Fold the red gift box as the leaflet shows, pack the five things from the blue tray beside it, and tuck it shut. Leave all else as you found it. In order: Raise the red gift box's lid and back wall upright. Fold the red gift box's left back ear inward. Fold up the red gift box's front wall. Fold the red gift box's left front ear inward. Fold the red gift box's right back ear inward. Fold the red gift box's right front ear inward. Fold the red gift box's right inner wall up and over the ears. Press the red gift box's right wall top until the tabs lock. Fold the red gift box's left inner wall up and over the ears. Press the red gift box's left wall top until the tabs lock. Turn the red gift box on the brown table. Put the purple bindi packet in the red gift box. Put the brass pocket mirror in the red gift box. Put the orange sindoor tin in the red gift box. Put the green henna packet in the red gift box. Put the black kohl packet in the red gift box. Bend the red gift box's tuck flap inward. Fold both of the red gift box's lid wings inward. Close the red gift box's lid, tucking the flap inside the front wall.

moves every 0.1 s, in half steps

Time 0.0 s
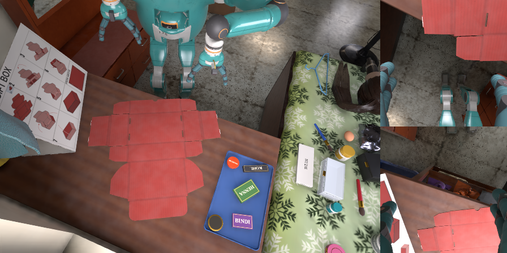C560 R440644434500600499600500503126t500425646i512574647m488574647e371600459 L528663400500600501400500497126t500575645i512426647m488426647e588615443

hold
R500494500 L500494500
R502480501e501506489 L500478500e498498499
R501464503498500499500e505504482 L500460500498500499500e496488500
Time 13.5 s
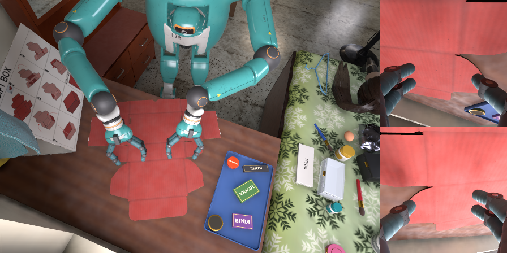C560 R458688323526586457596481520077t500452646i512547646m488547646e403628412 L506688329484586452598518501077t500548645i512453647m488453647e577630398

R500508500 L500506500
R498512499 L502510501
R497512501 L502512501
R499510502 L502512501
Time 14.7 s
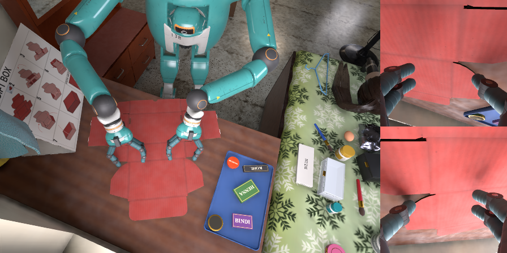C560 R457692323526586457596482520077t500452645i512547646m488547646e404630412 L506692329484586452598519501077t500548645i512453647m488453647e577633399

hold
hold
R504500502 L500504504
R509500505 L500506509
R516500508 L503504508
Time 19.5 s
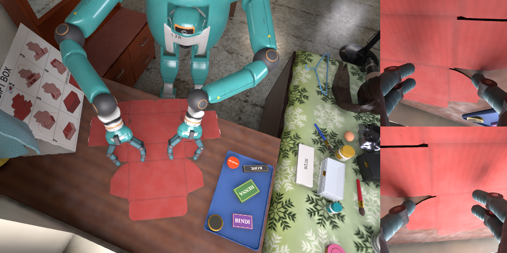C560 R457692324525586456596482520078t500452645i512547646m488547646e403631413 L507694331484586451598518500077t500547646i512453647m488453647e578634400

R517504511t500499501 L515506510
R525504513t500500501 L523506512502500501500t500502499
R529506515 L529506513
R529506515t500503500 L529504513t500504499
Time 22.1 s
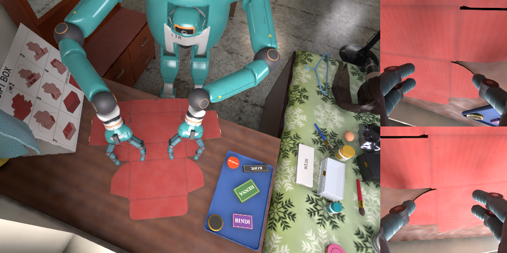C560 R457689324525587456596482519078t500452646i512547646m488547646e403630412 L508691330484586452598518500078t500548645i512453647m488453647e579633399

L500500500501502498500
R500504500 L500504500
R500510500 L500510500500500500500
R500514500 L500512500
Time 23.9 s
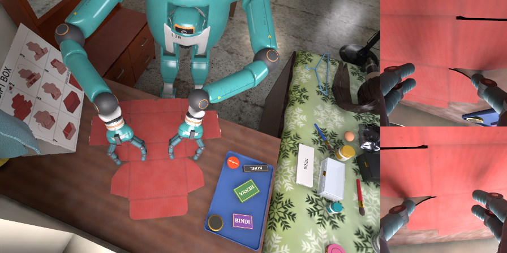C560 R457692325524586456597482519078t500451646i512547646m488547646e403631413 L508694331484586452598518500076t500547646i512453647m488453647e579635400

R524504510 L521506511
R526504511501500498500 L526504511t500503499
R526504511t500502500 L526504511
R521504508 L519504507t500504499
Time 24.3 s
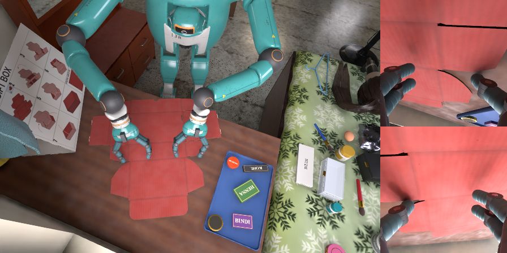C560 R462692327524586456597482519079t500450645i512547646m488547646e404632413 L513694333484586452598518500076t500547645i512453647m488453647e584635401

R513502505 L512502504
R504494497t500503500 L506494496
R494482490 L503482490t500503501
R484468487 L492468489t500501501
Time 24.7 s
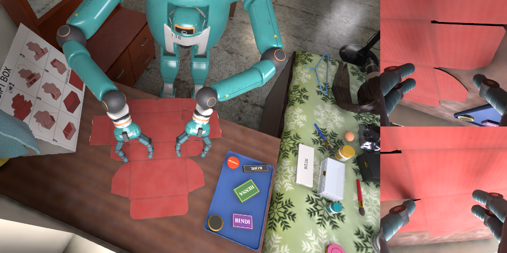C560 R463690327525586456597482519077t500453645i512547646m488547646e404631412 L514693333484587452598518500079t500550645i512453647m488453647e586634401

R479466492t500499500 L486466493t500499501
R487478495t500499500 L488480496t500498500
hold
hold
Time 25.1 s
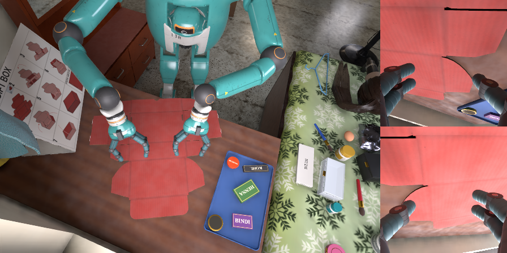C560 R460686326525586456596482519077t500452645i512547646m488547646e402629412 L512688332484587452598518500078t500548645i512453647m488453647e584632400

hold
hold
B502503497
B504507492
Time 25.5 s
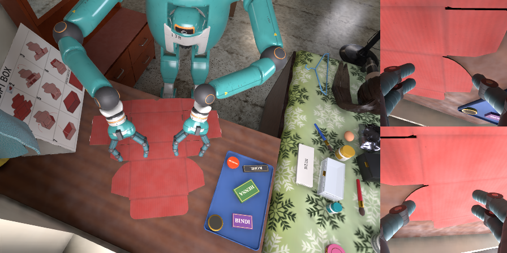C560 R460685326525586456597481518077t500452645i512547646m488547646e403629412 L512688331484586452598518499078t500548645i512453647m488453647e584632399

L501500498 B504508492
hold
hold
hold
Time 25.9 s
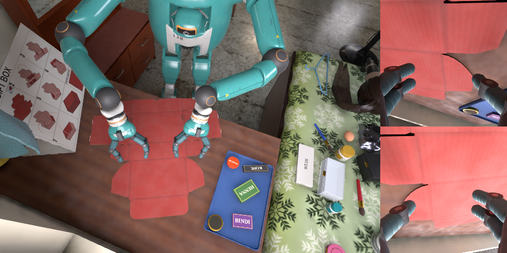C560 R460685325524586456597482517077t500452645i512547646m488547646e404629413 L512688330483586453598518498078t500548645i512453647m488453647e585632397

hold
hold
hold
hold
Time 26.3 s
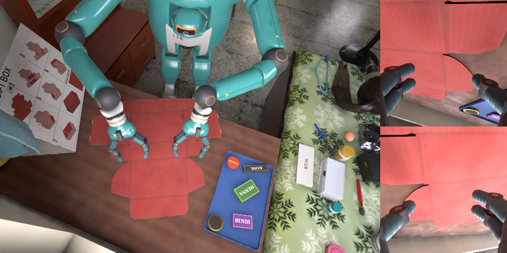C560 R460686325524586456597482517077t500452645i512547646m488547646e404629413 L512688330483586453598518498078t500548645i512453647m488453647e585632397

R510504498501502503500t500501500i500499500m500499500 L504502493t500499500i500502500m500502500
R521510495503502508500 L510506485504500500500t500492494i500510490m500510490
R533516492504504513500 L516512472506498501500t500489489i500512488m500512488
R540518491503506517500 L520514465507498499500t500490488i500505493m500505493
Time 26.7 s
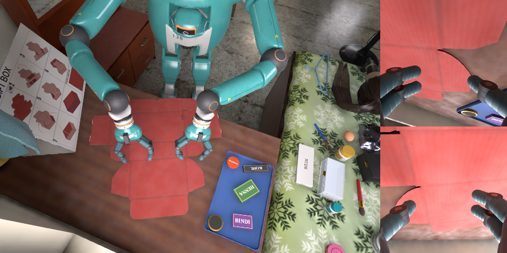C560 R465688324517589457598488515076t500453645i512546646m488546646e409629410 L514690326484588455598518500057t500539638i512464637m488464637e584632397

R536516491503506515500 L521516463507500499500t500496494i500503494m500503494
R526512493504504511500 L520514461509500500500t500499498i500502496m500502496
L522514462509498500500
R504502500 L521514463506498501500t500499499
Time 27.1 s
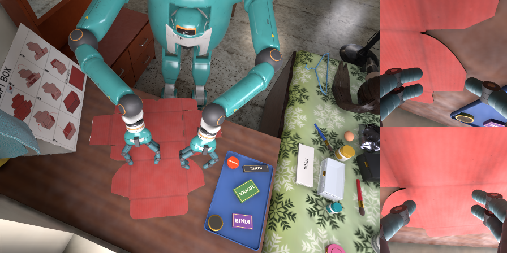C560 R469690323510591459599494512076t500453645i512546646m488546646e417630405 L519693318484591461598518502052t500536633i512467633m488467633e579631396

L517512471504498500500t500498501i500501500m500501500
L511508479503500499500t500496502i500504499m500504499
L505504489503500499500t500500499i500499500m500499500
Lt500501497i500499500m500499500
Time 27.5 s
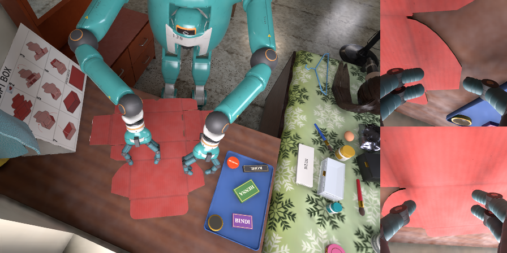C560 R469690323510590459599494512076t500453645i512546646m488546646e417630405 L521695314484592463598518502049t500534633i512468632m488468632e574631395

hold
hold
R500502500
R500506500
R500512500
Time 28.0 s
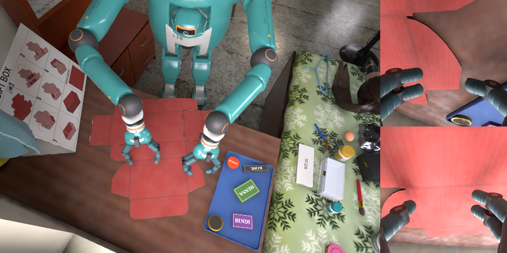C560 R469691323510591459599494512076t500453645i512546646m488546646e417630405 L521695314484592463598518502051t500535631i512467632m488467632e574630395

R500514500
R500514500
R500512500
R500516500
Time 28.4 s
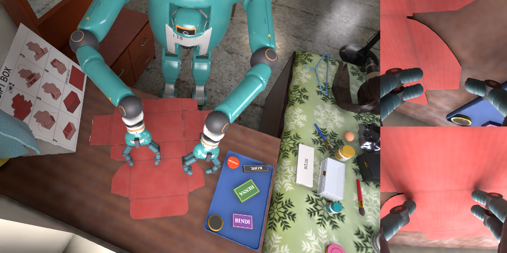C560 R469693323511590458599494512076t500453645i512546646m488546646e417631406 L521694314484592463598518502051t500535631i512467632m488467632e574630395

R500518500
Ri500501501
hold
hold
R497520501 L499502497
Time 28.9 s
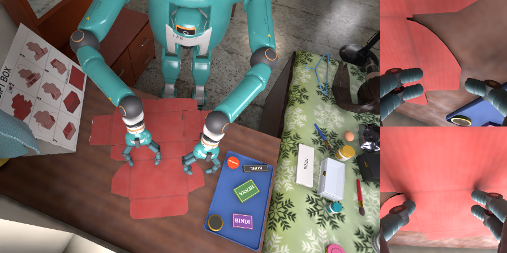C560 R470693323511590458599494512076t500452645i512545646m488546646e417631406 L521695315484592463598518502051t500535631i512467632m488467632e574631395

R497522501 L499506497
R498526499i500502502 L499508497
R498528499 L502510496
Rt500501501 L500510496
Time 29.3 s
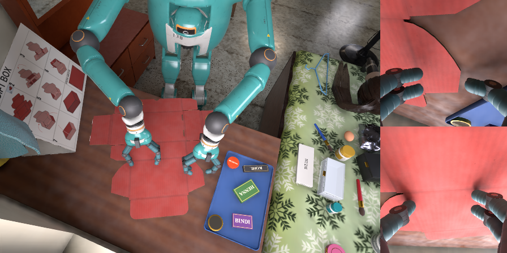C560 R470693323511590458599493513076t500453645i512545646m488546646e417631406 L521696315485592463598518502051t500535631i512467632m488467632e574631395

R498530499 L500510496
L500510496
L500510496
R498532499i500503502 L500510496
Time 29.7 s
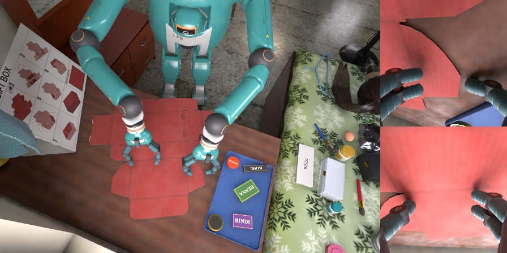C560 R470693323511590458599493512076t500453646i512545646m488546646e417631406 L521698315484592463598518502051t500535631i512467632m488467632e573632396

L500512496
L500504496t500500501
hold
hold
Ri500504501
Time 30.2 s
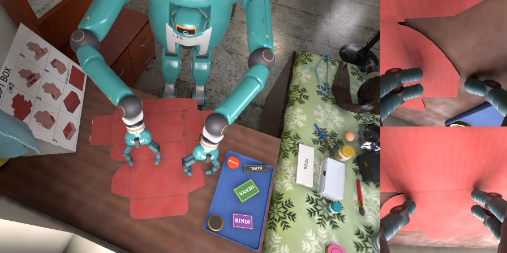C560 R469693323511590458599493513076t500453646i512545647m488546646e417631406 L521698315485592463598517502050t500534631i512467632m488467632e573632396

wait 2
L494504495t500501501
Rt500501500 L488504494499500502500
L485504495
Ri500504501 L487504495t500500501
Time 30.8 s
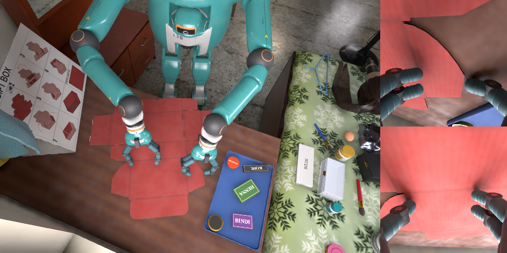C560 R469693323511590458599493513076t500453645i512546646m488546646e417631406 L520698314484591463598518502051t500535631i512467632m488467632e571632395

L491504495
L496504495t500500501
Ri500504502 L496500495t500499501
L494492495
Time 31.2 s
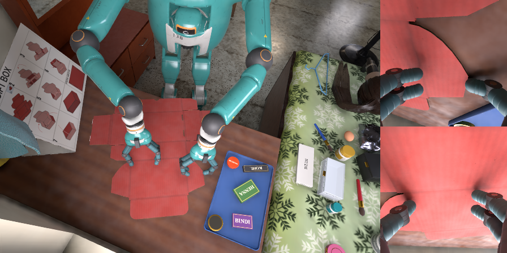C560 R469693323511590458599493513076t500453645i512546646m488546646e417631406 L519698314485592463598518502052t500536632i512467632m488467632e571632395

Rt500501501i500505502 L489480495500500504500
L485470495500500509500
L478464495499502515500t500496499
R500532500i500505501 L470462494497502519500t500494498
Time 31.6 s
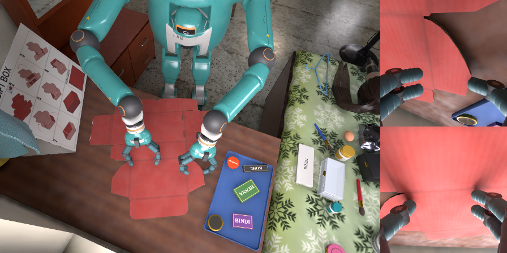C560 R469693323511590458599493512076t500453646i512546647m488546646e417631406 L517692314480590462597523503056t500540634i512467632m488467632e573631395

L461466493499502520500t500492497
R499532502501500503500 L459474497500502518500t500489497
Ri500506501 L479496501500508509500t500487497
L506522505500512500500t500486497
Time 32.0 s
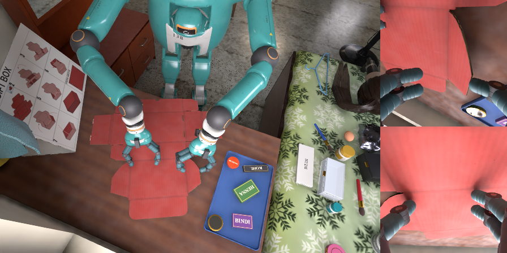C560 R469693323511590457599493512076t500453646i512545647m488546646e417631406 L514685313471588462595531500055t500539632i512467632m488467632e575629395

Rt500501500 L528532507502508496500t500488498
R499528502i500506501 L535528507501502498500t500495500
R499512502 L530536502i500502499m500502499
R499494506 L524550497t500501501i500504499m500504499
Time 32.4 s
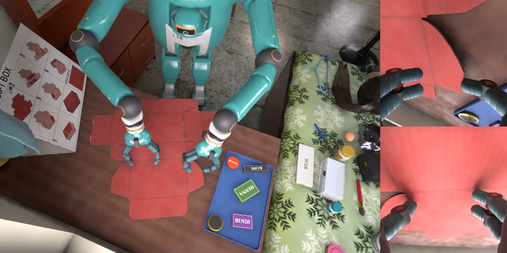C560 R469693323511590458599493512075t500454646i512547647m488546646e417631406 L520692315472589463596529497046t500530631i512467632m488467632e580633396

R498478526 L511536496t500503499i500501498m500501498
R491468545i500500499
R477482571t500499500i500496499
R470500590502500501500i500496499 Li500499500m500499500
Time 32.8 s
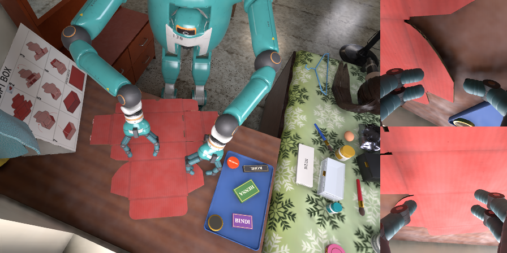C560 R467688332510590458599494512077t500454646i512549647m488546646e408629410 L522696314472588463595530497047t500533630i512469630m488469630e580635397

R465506595
R466508593503500499500
R469514587i500499500
R475520575504500502500
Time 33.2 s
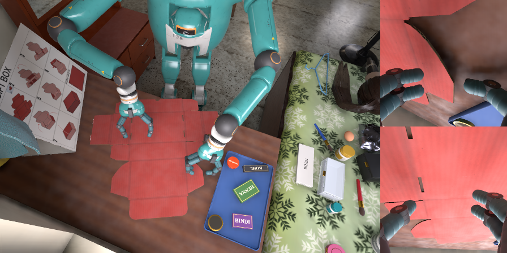C560 R460689352510590458599495512076t500453646i512547647m488546646e394629421 L522696314472588463595530497048t500533630i512468631m488468631e580635397

R485528551
R494534529
R500532513
R498534508
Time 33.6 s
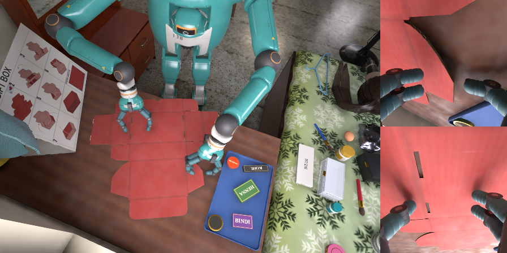C560 R458692359510590457599495512076t500453646i512546646m488546646e391630425 L522696314472588463596530497048t500533630i512468631m488468631e580635397

R498534508504500502500
hold
hold
Rt500501500i500501502
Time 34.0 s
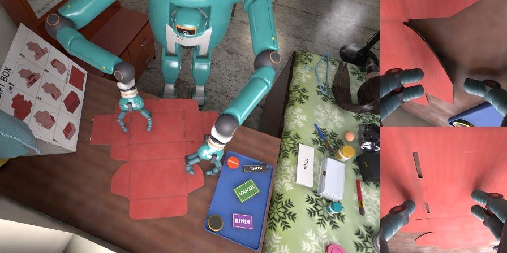C560 R458693359510590457599495512076t500452645i512545645m488546646e391630425 L522697315472588463596530497048t500533630i512468631m488468631e579635397

Ri500502502
hold
hold
Ri500502502 L500500496
hold
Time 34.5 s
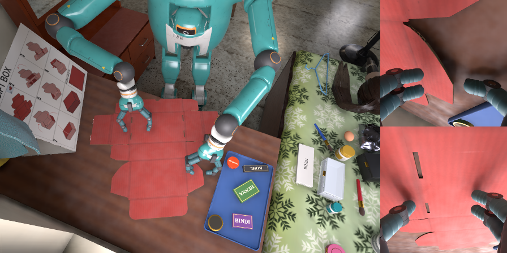C560 R458693359510590457599494512076t500452645i512545646m488546646e391630425 L522697314472588463596529497048t500533630i512468631m488468631e579635397

Rt500502501i500502503
Ri500503503
hold
L489502495t500499501i500501500m500501500
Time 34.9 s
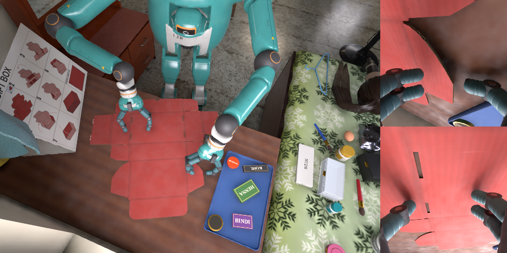C560 R458692359511590457599494512076t500453646i512545647m488546646e391630426 L522696314472588463596530497048t500533630i512468631m488468631e579635397

L473506491t500497500i500502499m500502499
L465500489500502500500t500496500i500505500m500505500
Ri500504502 L472484493499502502500i500505500m500505500
L479474494500502504500t500502500i500505500m500505500
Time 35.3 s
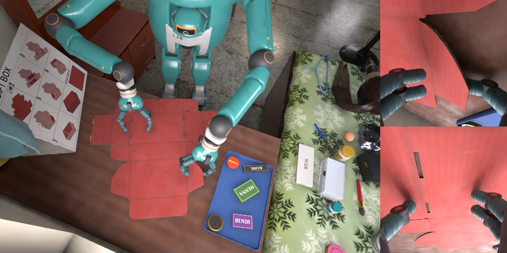C560 R458692359511590457599494512076t500453646i512545647m488546646e390630426 L516695313471588463595530497041t500530630i512472630m488472630e574634396

Ri500504501 L480476494500502504500i500505500m500505500
Rt500502500 L485486495502494505500i500505500m500505500
L496500494504480506500i500505500m500505500
L503506495504480505500i500505500m500505500
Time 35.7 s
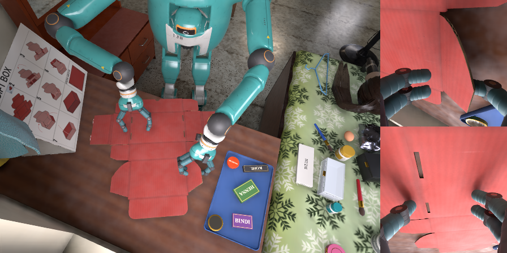C560 R458692359511590457599494512076t500453646i512546647m488546646e390630426 L514692312470587462594534503039t500534630i512478630m488478630e573633396

Ri500504501 L502506496502490501500i500499500m500499500
Rt500501500 Lt500496500i500500499m500500499
Lt500494499i500501499m500501499
Lt500495499
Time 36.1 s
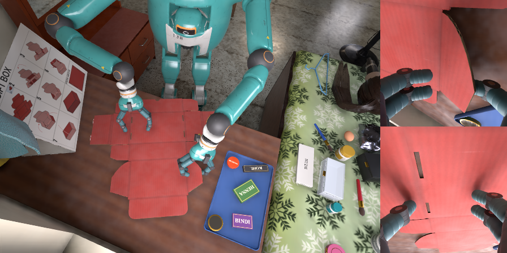C560 R458692359511590457599494512076t500453645i512546646m488546646e391630426 L514693312471587461594534507037t500533630i512479630m488479630e572633396

Lt500496498
Lt500497499i500501500m500501500
Lt500493498i500505499m500505499
Li500505499m500505499
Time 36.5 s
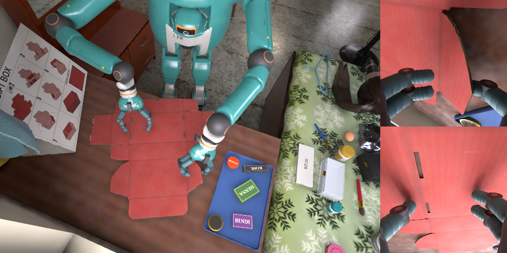C560 R458692359511590457599494512076t500453645i512546646m488546646e391630426 L514693312471587461594534507030t500529629i512482629m488482629e572633396

Ri500505501 Lt500494498i500505499m500505499
Lt500495499i500504500m500504500
Lt500495499i500504500m500504500
Ri500505502 Lt500495499i500503500m500503500
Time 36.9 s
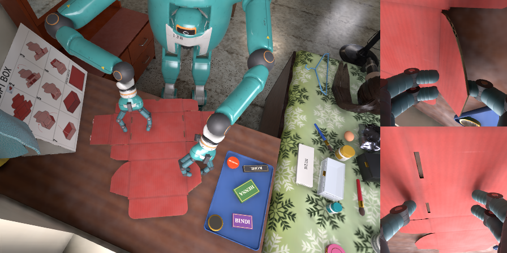C560 R458692359510590457599494512076t500453645i512546646m488546646e391630426 L514693312471587461594534507020t500524628i512487629m488487629e572633396

Lt500495499i500504500m500504500
Lt500495499
Lt500495499i500503500m500503500
Rt500501501 Lt500495499i500503500m500503500
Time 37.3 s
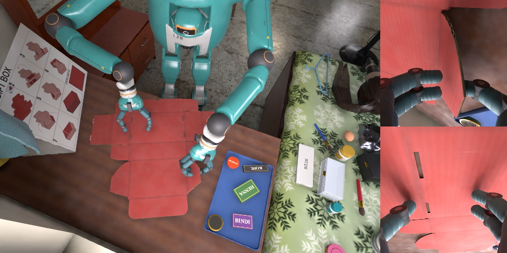C560 R458692359511590457599494512076t500453645i512546647m488546646e390630426 L514693312471587461594534507012t500520628i512491629m488491629e573633396

Lt500495499i500503500m500503500
Lt500495499i500503500m500503500
Lt500495499i500503500m500503500
Lt500495499i500503500m500503500
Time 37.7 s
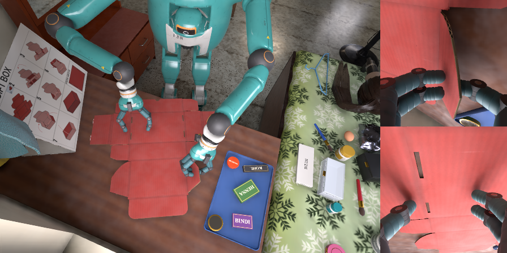C560 R458692359510590457599494512076t500453646i512546647m488546646e390630426 L514693312471587461594534507005t500517628i512494629m488494629e573633396

Li500503500m500503500
Lt500495499i500504499m500503500
Ri500506501
Lt500495498i500505498m500502499
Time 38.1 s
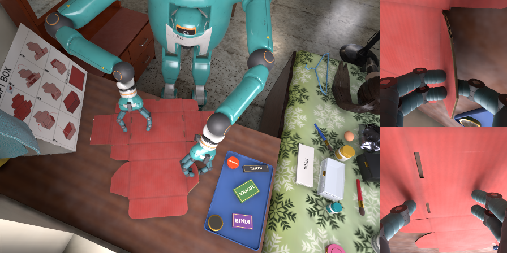C560 R458692359510590457599494512076t500453646i512546647m488546646e390630426 L514692312471587461594535507002t500515628i512495630m488497629e572633396

Rt500500499 Lt500495498m500503499
Rt500499500
hold
Li500505497
Lm500502499
hold
L500506500
hold
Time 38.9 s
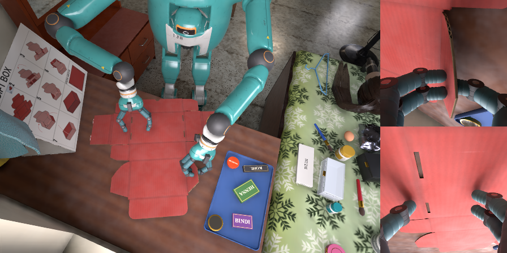C560 R458692359510590457599494512076t500453645i512546646m488546646e391630426 L514693312471587461594535507001t500515629i512495630m488498629e573633396

hold
hold
L500484504488500501500e535496502
Ri500507501 L500464513477502502500e568500508
